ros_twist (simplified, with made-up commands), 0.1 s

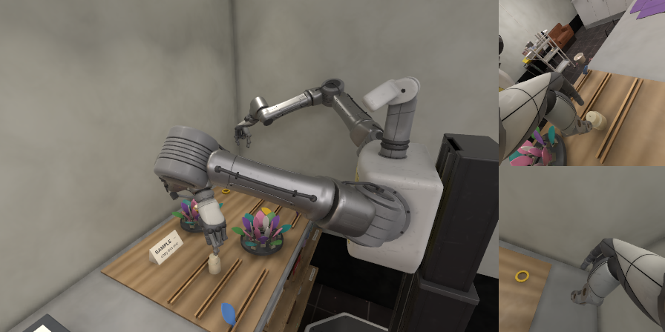R 726 -361 252, 0 0 -100, 96 -26 0, 34, tips 13 16 134, 16 86 135, 7 48 80, -11 44 71. L 512 235 110, 0 0 -100, 87 -50 0, 23, tips 14 -24 134, 17 -78 135, 7 -47 80, -11 -43 72. Base. Camera 101 726 641, 44 -81 -38, -88 -47 -3

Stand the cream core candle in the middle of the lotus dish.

right_twist: {linear: {x: 0.000, y: 0.000, z: 0.000}, angular: {x: 0.00, y: 0.00, z: 0.00}}
right_gripper: {position: 0.034}
right_thumb: {thumb_x: 0.000, thumb_y: 0.000, thumb_z: 0.000}
right_index: {index_x: 0.000, index_y: 0.000, index_z: 0.000}
right_middle: {middle_x: 0.000, middle_y: 0.000, middle_z: 0.000}
right_ring: {ring_x: 0.000, ring_y: 0.000, ring_z: 0.000}
left_twist: {linear: {x: 0.001, y: 0.001, z: -0.049}, angular: {x: 0.00, y: 0.00, z: 0.00}}
left_gripper: {position: 0.023}
left_thumb: {thumb_x: 0.000, thumb_y: 0.000, thumb_z: 0.000}
left_index: {index_x: 0.000, index_y: 0.000, index_z: 0.000}
left_middle: {middle_x: 0.000, middle_y: 0.000, middle_z: 0.000}
left_ring: {ring_x: 0.000, ring_y: 0.000, ring_z: 0.000}
cmd_vel: {linear: {x: 0.000, y: 0.000}, angular: {z: 0.00}}
